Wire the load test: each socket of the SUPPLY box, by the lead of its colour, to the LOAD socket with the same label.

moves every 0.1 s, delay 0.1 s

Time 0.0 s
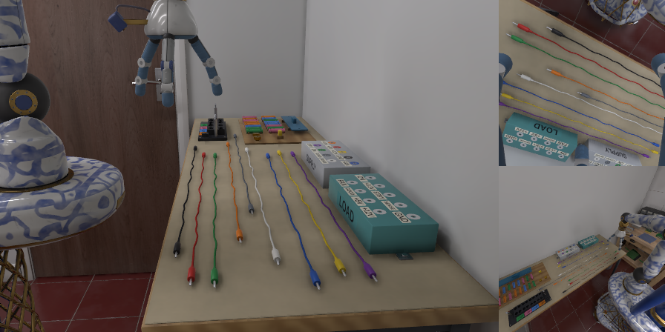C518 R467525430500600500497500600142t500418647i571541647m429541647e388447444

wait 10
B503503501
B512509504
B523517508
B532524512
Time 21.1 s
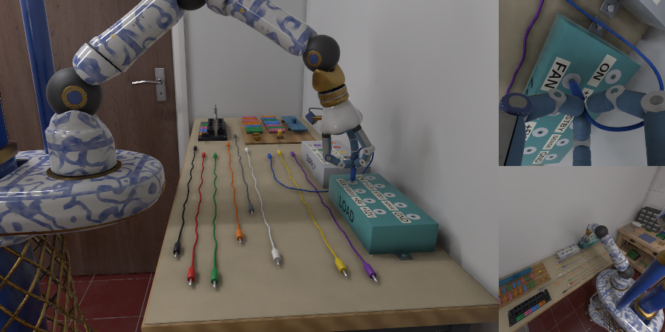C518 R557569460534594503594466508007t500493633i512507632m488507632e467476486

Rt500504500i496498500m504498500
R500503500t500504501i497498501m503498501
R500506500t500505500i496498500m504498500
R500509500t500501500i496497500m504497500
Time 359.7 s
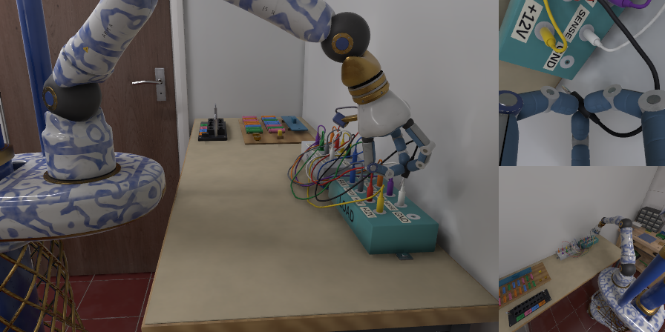C518 R570558416553585505584447514009t500487631i511505632m488505632e462475430

R511530501503504492500t500500501
R503524500502502495500m509498494
R499514501t500503498i491497495m509497495
hold
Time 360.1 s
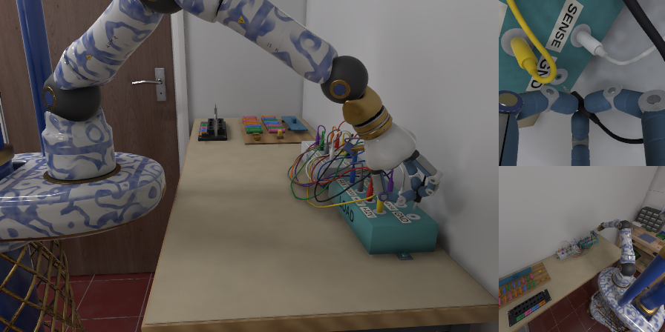C518 R575569416561579506579439507009t500487631i511505632m488505632e465481426

hold
hold
Rt500501501
Rt500500501
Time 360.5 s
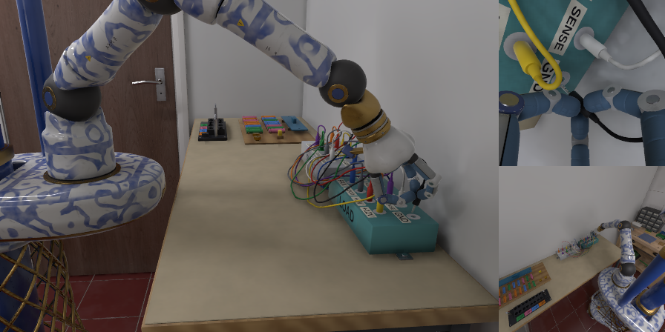C518 R575569416561579506579439507007t500490629i511504633m488504633e465482425

hold
hold
hold
hold
R501503501
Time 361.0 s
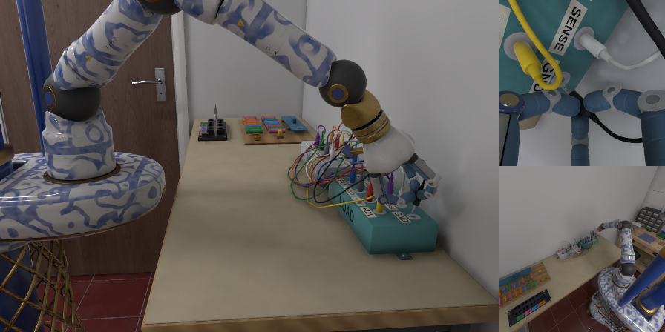C518 R575569416561579506579439507007t500489630i511504633m488504633e465482425

R503505501
R503505501
R501504500
R499503500t500500501i490498494m510498494
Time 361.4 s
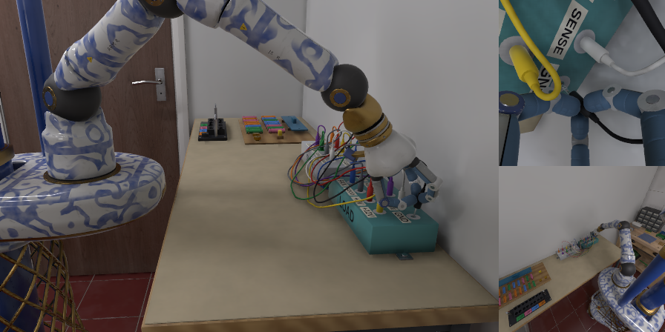C518 R575571416561579506579439507007t500489630i511504633m488504633e467483425

R499503500
hold
hold
hold
R499500500499500505500
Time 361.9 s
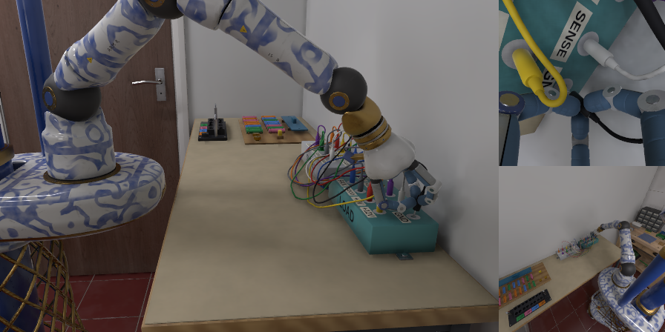C518 R575572416561579506579439507007t500489630i511504633m488505633e467484425

R498500499499500511500i490498493
R497499500499500514500m510498493
R496499499499500514500t500502499i490497495m510496495
R497499499499500514500
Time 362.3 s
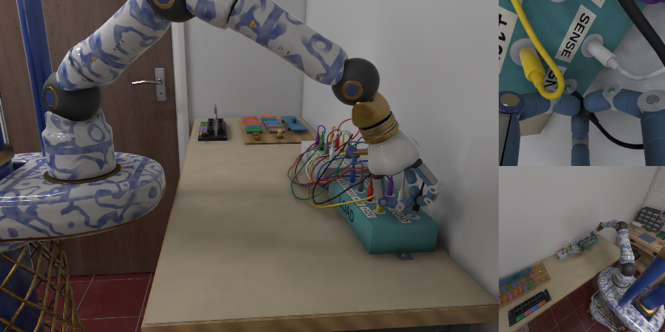C518 R574572416550586505586449508008t500489631i511504633m488505633e470485429

R498499500499501513500t500502499
R498500500499501508500i490497494m510497494
R499500500499500503500t500502499m511497493
hold
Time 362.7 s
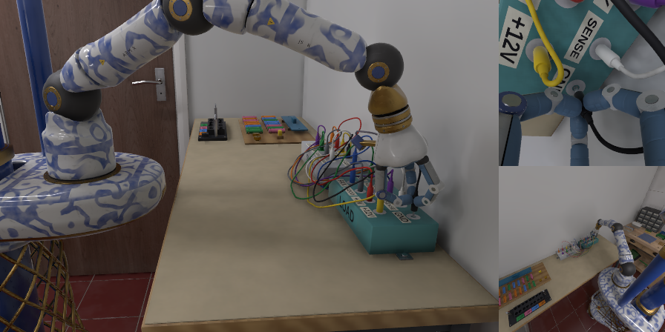C518 R573572416535594503593465508006t500491630i512504633m488504634e475490433

Ri489497493
R500500500t500503499i487496492m513496492
Rt500506496i483493487m517493487
R501500500t500508495i481492485m519492485
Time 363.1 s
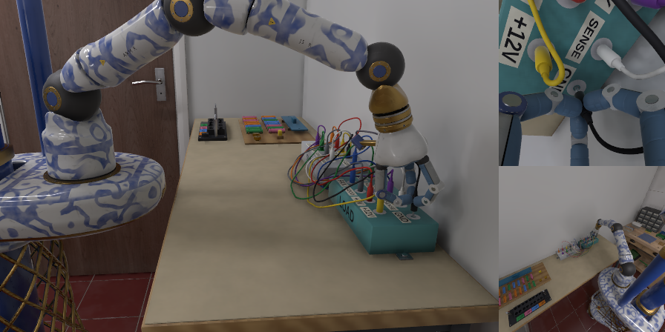C518 R573572416535594503593465508006t500491630i512504633m488504634e475490433

R501501500
R501503500
R500505500
R500506500i481491485
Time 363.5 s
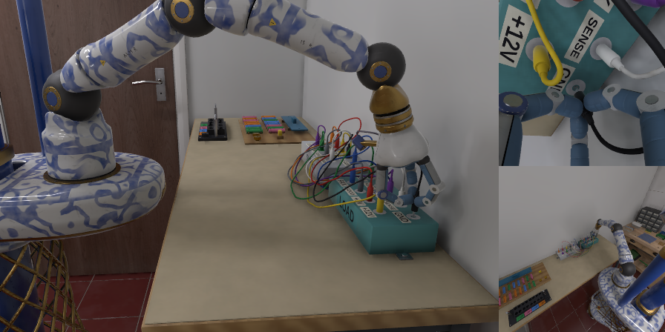C518 R573572416535594503593465508006t500492629i511505634m488504634e476491433

R500506500500500501500
R500506500
hold
hold
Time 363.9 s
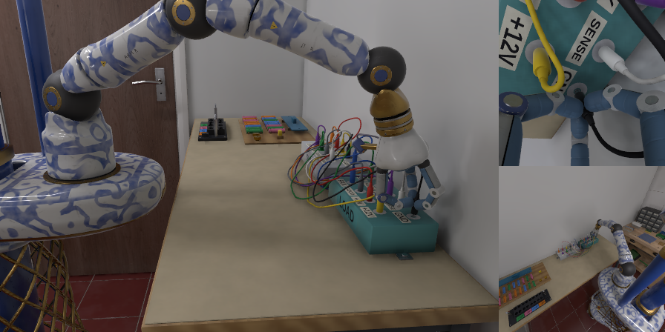C518 R573574416534594503594466508005t500493629i511505634m488504634e476491433

R500503500
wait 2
R500501500
R500500500t500503498i485493488m515494488
R501497500t500497501i494498494m506499494
R501493500t500492503i502503498m499503498
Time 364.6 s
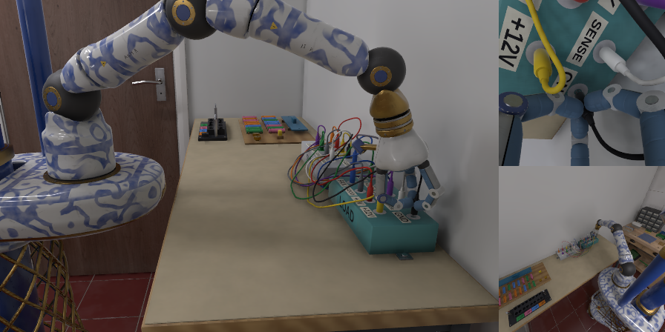C518 R573574416534594503594466508005t500493629i511505634m488504634e476491433

R501489500t500491504i503504499m498505499
R501487500t500500503i499502500m501502500
R501491500t500504501i500501500m500501500
R501496500t500505500
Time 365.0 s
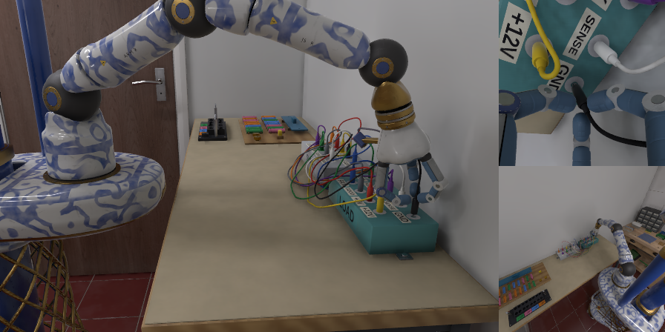C518 R573570416534594503594466508013t500485633i513507632m487507632e476491433

Rt500505500
R500499501t500505500
Rt500505500
Rt500505500
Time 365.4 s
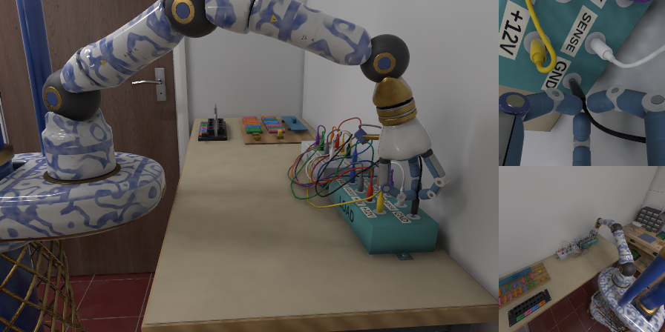C518 R574569416534594503594466508008t500492633i513507632m487507632e476491434

Rt500505499
R500500500t500501499i499500500m501500500
R500504500t500504497i494497497m506497497
R501507500t500507494i490495494m510494494
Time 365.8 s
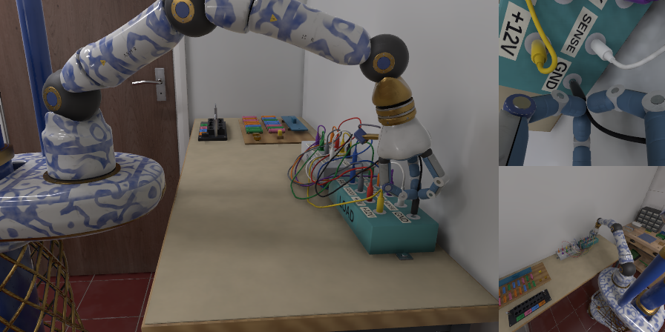C518 R573569416534594503594466508005t500496633i512507632m488507632e476490434

R501509500t500508494i489494492m511493492
R501511500t500507495i492495494
R500513500
R501517500t500506497
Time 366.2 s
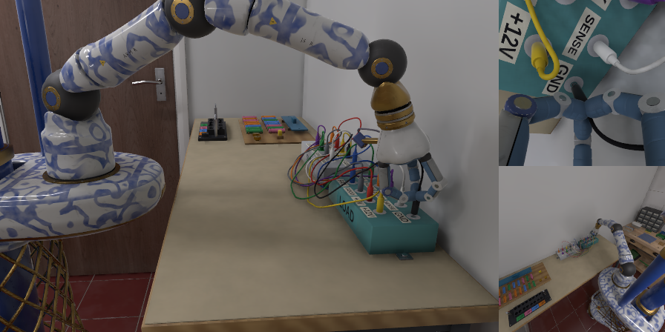C518 R573571416535594503593465508000t500499629i508506629m492506630e476491433

R501519500m508494495
R501522501
hold
hold
